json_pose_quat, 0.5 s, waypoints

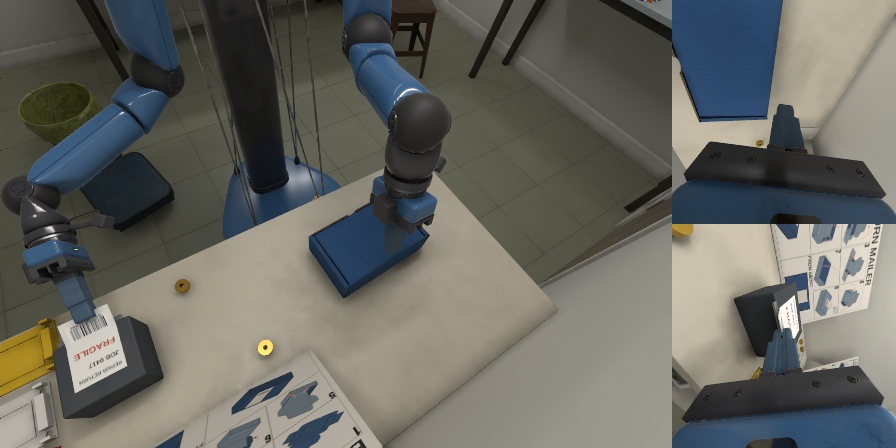R 459 -523 889, 94 0 -35, 35 0 94, 0. L 628 -22 956, 30 -15 -94, 96 7 29, 0. Base. Camera 772 -260 1453, -40 30 -87, 51 86 6
{"right": {"position": [0.459, -0.523, 0.889], "rotation": [0.402, 0.580, 0.583, 0.403], "gripper": 0.000}, "left": {"position": [0.628, -0.022, 0.956], "rotation": [0.161, 0.680, 0.714, 0.049], "gripper": 0.000}, "base": [0.000, 0.000, 0.000]}

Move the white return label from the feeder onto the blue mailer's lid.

{"right": {"position": [0.473, -0.523, 0.967], "rotation": [0.385, 0.590, 0.594, 0.387]}, "left": {"position": [0.629, -0.022, 0.956], "rotation": [0.160, 0.680, 0.714, 0.049], "gripper": 0.002}}
